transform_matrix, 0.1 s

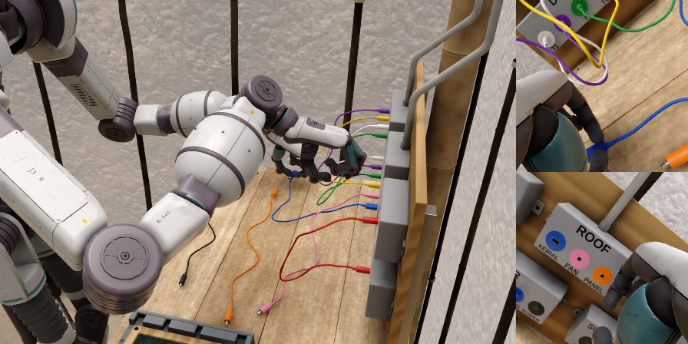R 732 -82 265, 29 -11 -95, 94 -16 31, 12, tips 24 35 133, 26 82 135, 9 54 92. L 664 317 27, 10 9 -99, -97 24 -7, 3, tips 23 -41 133, 27 -73 135, 9 -55 79. Base. Camera 571 -1038 872, -1 85 -52, 100 2 0
right matrix: 0.182 0.939 0.291 0.732 0.982 -0.157 -0.106 -0.082 -0.053 0.305 -0.951 0.265; gripper: 0.012; thumb: 0.024 0.035 0.133; index: 0.026 0.082 0.135; middle: 0.009 0.054 0.092
left matrix: -0.234 -0.968 0.095 0.664 -0.966 0.243 0.093 0.317 -0.113 -0.070 -0.991 0.027; gripper: 0.003; thumb: 0.023 -0.041 0.133; index: 0.027 -0.073 0.135; middle: 0.009 -0.055 0.079
base: 0.000 0.000 0.000

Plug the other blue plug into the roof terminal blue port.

right matrix: 0.181 0.940 0.290 0.732 0.982 -0.157 -0.106 -0.082 -0.054 0.304 -0.951 0.264; thumb: 0.025 0.035 0.133; middle: 0.009 0.054 0.093
left matrix: -0.234 -0.968 0.092 0.664 -0.966 0.242 0.092 0.317 -0.111 -0.067 -0.992 0.041; gripper: 0.000; thumb: 0.026 -0.057 0.125; index: 0.030 -0.057 0.126
